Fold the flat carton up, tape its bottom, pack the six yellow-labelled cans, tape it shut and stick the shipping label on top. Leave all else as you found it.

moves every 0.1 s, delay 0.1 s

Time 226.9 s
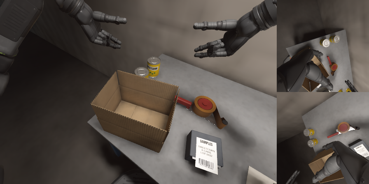C550 R551551339411538525544586527096t515488623i523601626m506606625r490540566l479539560e618565275 L482554357593536490529415455096t515512623i523394624m506394625r490460566l479461560e398557302 E505547

R561499465501491488500e533483454 L510515512514516510500
R560502465501491487500e530481450 L509515512514516509500
R559505465501491487500e525485450 L508516513514516509500
R558506467501491487500e520488452 L508515513513516509500
R558508467501491487500e516492452 L508516513513515509500
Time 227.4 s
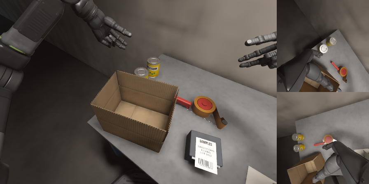C550 R581553323418555513556574537096t515488623i523601626m506606625r490540566l479539560e631558251 L486563363581554476525433430096t515512623i523394624m506394625r490460566l479461560e404557306 E505547

R558509467501491487500 L508514513514515509500
R558510466501491487500 L508515512514515509500
R557511466501491488500 L508515512514516509500
R556512466501491488500 L508515511513515509500
R556513466501492487500 L507515512513515509500
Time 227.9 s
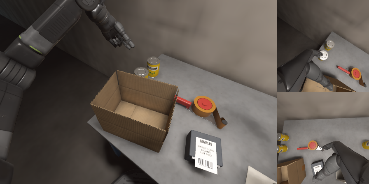C550 R607559309428569503562563546096t515488623i523601626m506606625r490540566l479539560e635554232 L489571369565570471514452413096t515512623i524394624m506394625r490460566l479461560e409558309 E505547

R556514466501492487500 L507516511513515509500
R555515467501492487500 L507515512513515508500
R555516467501491487500 L508516511513516509500
R556517467501491487500 L508515511514515509500
R556518467501492487500 L508516511514515508500
